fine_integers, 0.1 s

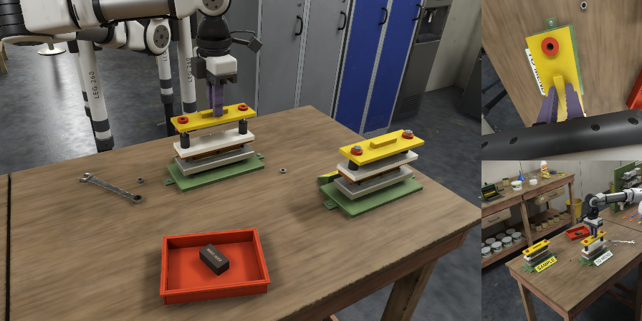R 619 34 1016, 0 0 -100, 100 0 0, 14. Base. Camera 1266 -254 1343, -74 40 -55, 47 88 1
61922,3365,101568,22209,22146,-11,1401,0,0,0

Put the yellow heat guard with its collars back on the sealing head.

61922,3366,101068,22203,22144,-15,869,4,-2,-1
